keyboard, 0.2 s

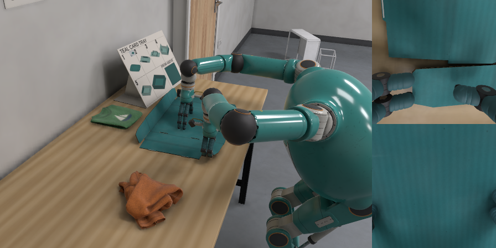R 26 731 1371, 0 100 0, -28 0 -96, 126, tips 0 -75 146, 12 74 147, -12 74 146. L 116 729 1114, 4 99 14, 28 -14 95, 39, tips 0 28 129, 12 -28 131, -12 -28 131. Base. Camera 1548, 2 48 87, 100 -3 0

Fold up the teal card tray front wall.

R> x9 L> r2 w1 x15 middle 0 1 0
